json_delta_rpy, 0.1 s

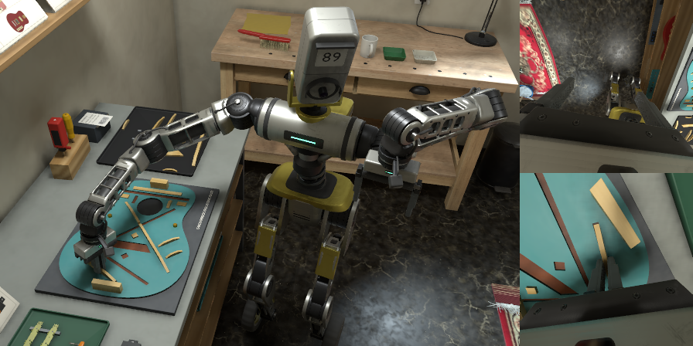R 527 -458 41, 7 -3 -100, 97 -21 7, 7. L 342 265 424, 0 0 -100, 0 -100 0, 110. Base. Camera 1215 310 1181, -72 -29 -64, -39 92 3

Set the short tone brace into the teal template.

{"right": {"position": {"x": -1.0, "y": 1.5, "z": -0.2}, "grip": 0.00}}
